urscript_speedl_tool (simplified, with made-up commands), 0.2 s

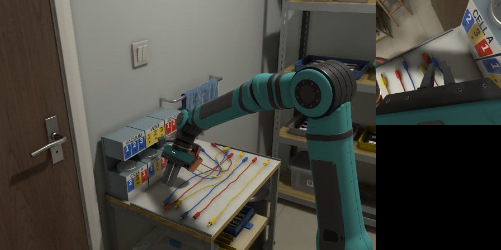R -88 700 1153, -38 85 -36, -69 0 73, 20. Base. Camera 769, -1 39 92, 100 2 0

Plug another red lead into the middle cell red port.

speedl(in_tool([0.013, -0.025, 0.090, 0.27, -0.03, -0.43]), a=5)
rq_move(209)
set_base([0.000, 0.000, 0.00])
